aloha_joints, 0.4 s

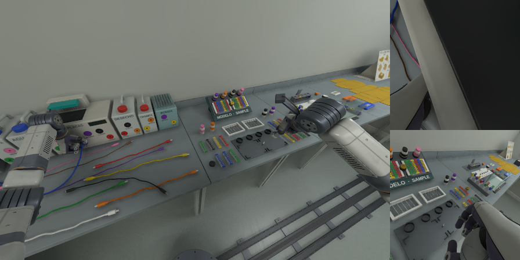R joints 39 62 -26 123 43 -96 84, 528 -341 196, 20 22 -96, 74 -67 0, 13, tips 18 27 107, 18 67 107, 6 44 74, -10 40 66, -22 39 60. L joints 42 47 -7 56 36 -93 102, 591 594 38, 43 -42 -80, 36 -74 57, 0, tips 15 -38 105, 18 -60 107, 7 -45 62, -10 -43 56, -22 -42 51. Torso joints 714. Base. Head 0 43. Camera 130 -1 581, 73 0 -68, 0 -100 0
[0.729, 0.815, -0.131, 0.973, 0.631, -1.618, 1.785, 0.00, 0.015, -0.038, 0.105, 0.018, -0.060, 0.107, 0.007, -0.045, 0.062, -0.010, -0.043, 0.056, -0.022, -0.042, 0.051, 0.681, 1.081, -0.452, 2.153, 0.753, -1.671, 1.466, 0.14, 0.018, 0.027, 0.107, 0.018, 0.067, 0.107, 0.006, 0.044, 0.074, -0.010, 0.040, 0.066, -0.022, 0.039, 0.060, 0.714, 0.000, 0.000, 0.000, 0.000, 0.750]

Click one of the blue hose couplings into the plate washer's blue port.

[0.757, 0.806, -0.114, 0.918, 0.656, -1.600, 1.747, 0.00, 0.021, -0.062, 0.088, 0.026, -0.030, 0.081, 0.007, -0.045, 0.062, -0.011, -0.042, 0.056, -0.021, -0.041, 0.051, 0.684, 1.076, -0.456, 2.146, 0.750, -1.671, 1.462, 0.14, 0.018, 0.027, 0.106, 0.018, 0.067, 0.107, 0.006, 0.044, 0.074, -0.010, 0.041, 0.066, -0.021, 0.039, 0.060, 0.714, 0.000, 0.000, 0.000, 0.000, 0.750]
